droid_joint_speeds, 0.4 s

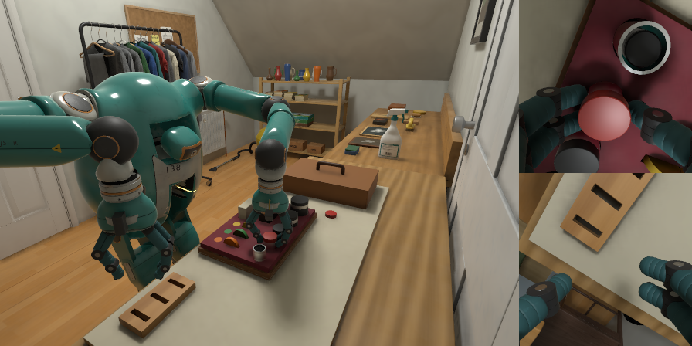R joints 61 92 -49 118 96 -86 4, 380 -362 163, -1 0 -100, 78 62 0, 54, tips 0 -36 145, 12 35 146, -12 35 146. L joints 93 20 -79 72 -93 83 -86, 475 -47 66, -2 2 -100, -92 -39 2, 30, tips 0 25 144, 12 -23 146, -12 -21 146. Torso joints 475. Base. Camera 775 -608 508, -47 80 -37, 87 50 -2

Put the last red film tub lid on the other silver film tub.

[0.00, -0.01, 0.00, 0.00, 0.00, 0.00, 0.00, 0.57, 0.000, 0.000, 0.000, 0.000, 0.000, 0.000, 0.000, 0.000, 0.000, 0.07, 0.38, 0.11, 0.27, 0.12, 0.14, -0.09, 0.65, 0.000, 0.005, 0.003, 0.000, -0.008, 0.001, 0.000, -0.009, 0.001, 0.000, 0.000, 0.000, 0.000]
